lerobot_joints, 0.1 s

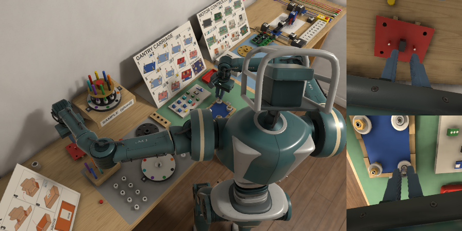R joints 95 2 -104 78 -82 78 111, 457 57 927, 0 0 -100, 60 80 0, 13. L joints 95 105 -100 66 90 -85 1, 213 737 934, -1 1 -100, -63 78 1, 23. Torso joints 401. Base. Camera -473 318 1946, 62 -2 -78, -3 -100 0
{"right_j1.pos": 94.5, "right_j2.pos": 2.1, "right_j3.pos": -103.6, "right_j4.pos": 77.8, "right_j5.pos": -82.3, "right_j6.pos": 77.9, "right_j7.pos": 111.0, "right_grip.pos": 11, "left_j1.pos": 94.6, "left_j2.pos": 104.5, "left_j3.pos": -99.5, "left_j4.pos": 66.4, "left_j5.pos": 90.2, "left_j6.pos": -84.6, "left_j7.pos": 0.6, "left_grip.pos": 21, "t1.pos": 401.3, "forward.pos": 0.0, "left.pos": 0.0, "turn_left.pos": 0.0}

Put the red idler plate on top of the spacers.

{"right_j1.pos": 94.5, "right_j2.pos": 2.1, "right_j3.pos": -103.6, "right_j4.pos": 77.8, "right_j5.pos": -82.3, "right_j6.pos": 77.9, "right_j7.pos": 111.0, "right_grip.pos": 0, "left_j1.pos": 94.5, "left_j2.pos": 104.7, "left_j3.pos": -99.5, "left_j4.pos": 66.7, "left_j5.pos": 90.2, "left_j6.pos": -84.6, "left_j7.pos": 0.9, "left_grip.pos": 21, "t1.pos": 401.3, "forward.pos": -0.1, "left.pos": -0.2, "turn_left.pos": 0.0}
